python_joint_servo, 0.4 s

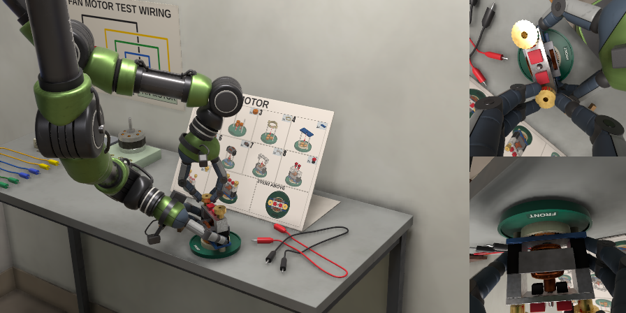R joints -47 1 55 -59 -87 12, 455 -104 46, 79 -18 -59, 22 97 0, 83, tips 0 -51 145, 12 49 146, -12 49 146. L joints -36 29 47 2 -112 2, 468 -68 115, 6 -4 -100, -83 56 -7, 14, tips 0 16 144, 12 -16 146, -12 -15 146. Torso joints 832. Base. Camera -393 -1325 855, 55 73 -39, 79 -61 -4
right.servo_j([-0.816, 0.025, 0.956, -1.035, -1.521, 0.207])
right.gripper.move(0.083)
right.move_thumb(0.000, -0.051, 0.145)
right.move_index(0.012, 0.049, 0.146)
right.move_middle(-0.012, 0.049, 0.146)
left.servo_j([-0.635, 0.502, 0.824, 0.030, -1.951, 0.041])
left.gripper.move(0.014)
left.move_thumb(0.000, 0.016, 0.144)
left.move_index(0.012, -0.016, 0.146)
left.move_middle(-0.012, -0.015, 0.146)
torso.move(0.832)
base.move(0.000, 0.000, 0.000)

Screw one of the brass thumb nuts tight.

right.servo_j([-0.815, 0.023, 0.961, -1.037, -1.519, 0.203])
right.gripper.move(0.068)
right.move_thumb(0.000, -0.020, 0.142)
right.move_index(0.012, 0.026, 0.144)
right.move_middle(-0.012, 0.024, 0.143)
left.servo_j([-0.687, 0.486, 0.850, -0.254, -1.913, -0.428])
left.gripper.move(0.000)
left.move_thumb(0.000, -0.016, 0.126)
left.move_index(0.012, 0.012, 0.132)
left.move_middle(-0.012, 0.011, 0.134)
